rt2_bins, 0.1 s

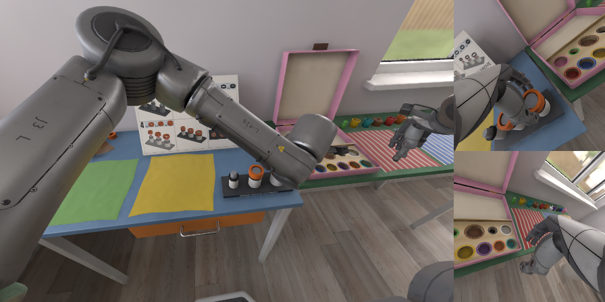R 442 -581 907, 0 0 -100, 71 -71 0, 50, tips 13 17 134, 25 84 135, 7 84 135, -11 44 71. L 479 -242 843, -1 -1 -100, -100 8 1, 57, tips 13 -14 134, 26 -87 136, 6 -87 136, -11 -43 71. Base. Head -8 42. Camera 136 -15 1250, 74 -10 -67, -14 -99 0

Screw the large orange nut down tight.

0 128 128 128 128 128 128 130 128 128 128 128 128 128 128 128 128 128 128 128 128 128 128 129 128 129 117 128 128 128 128 128 128 128 128 128 128 128 128 128 128 128 128 128
